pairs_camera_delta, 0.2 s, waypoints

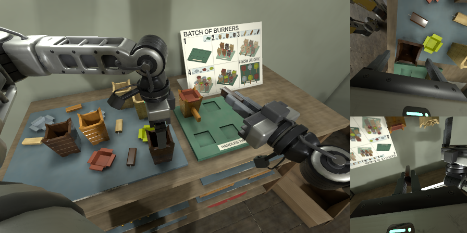R 143 -44 390, -50 -61 61, -86 36 -36, 13. L -46 35 446, 0 71 71, -26 -68 68, 94. Base. Head 26 45. Camera 1338, 0 -71 -71

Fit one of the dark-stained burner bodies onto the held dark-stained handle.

R: position x=+0 y=+0 z=+0 rotation rx=-0.1 ry=-0.1 rz=+0.1 grip=-13 | L: position x=+0 y=+10 z=+9 rotation rx=+0.0 ry=+0.1 rz=+0.0
